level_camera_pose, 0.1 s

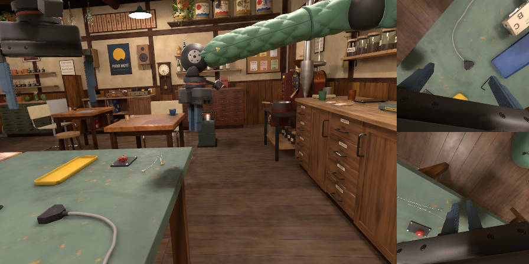R -18 144 718, -5 100 -6, 66 -1 -75, 16. L -256 18 417, 0 100 0, -87 0 -49, 110. Camera 274, -1 22 98, 100 6 0
R495536430495600494566499425016 L436505354500600500413500451110

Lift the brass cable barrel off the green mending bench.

R484544431493600495555500416016 L436504354500600500413500451110
